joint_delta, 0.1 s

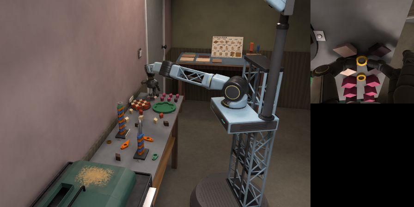R joints 36 83 -61 52 59 70 30, 515 -773 20, -10 -6 -99, -34 -94 9, 26, tips 0 -27 158, 30 115 164, 0 23 160, -30 116 164. Torso joints 556. Base. Camera 708 1483 1017, -8 -90 -43, -99 10 -2

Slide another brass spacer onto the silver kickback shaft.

R492491484509507514495485t500510496i500492505m500485493r500492505 B500500500
